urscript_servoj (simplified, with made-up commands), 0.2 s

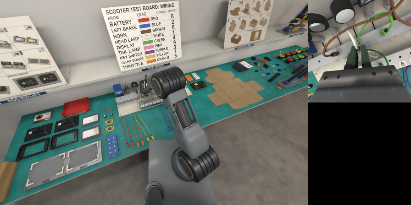R joints -28 46 96 -71 14 89, 595 238 900, 57 5 -82, 10 -100 0, 12. Torso joints 543. Base. Head 0 55. Camera 12 167 1559, 57 0 -82, 0 -100 0
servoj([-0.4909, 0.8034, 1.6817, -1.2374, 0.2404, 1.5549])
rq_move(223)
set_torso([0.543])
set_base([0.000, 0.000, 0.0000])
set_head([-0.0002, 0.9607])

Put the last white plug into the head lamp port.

servoj([-0.4896, 0.8280, 1.6357, -1.1602, 0.2469, 1.4740])
rq_move(255)
set_base([0.000, 0.000, 0.0001])
set_head([-0.0022, 0.9591])
